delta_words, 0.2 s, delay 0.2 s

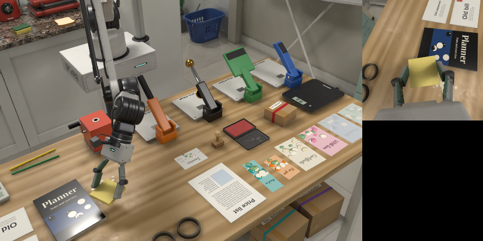R -262 808 758, -32 80 -51, -85 0 53, 74. Base. Camera 882, -3 59 80, 100 5 0

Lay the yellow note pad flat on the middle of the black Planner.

R left 104 down 9 near 12 cw 15 close 3 B500500500
